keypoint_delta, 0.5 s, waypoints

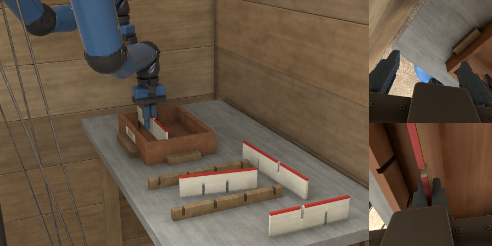R -119 537 1485, 0 100 0, 93 -1 37, 10. L -224 384 1723, 0 100 0, 79 0 -62, 94. Base. Camera 601, -1 34 94, 100 2 0

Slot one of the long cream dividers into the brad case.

R500528500508500503490500496 L500500500 B500500500
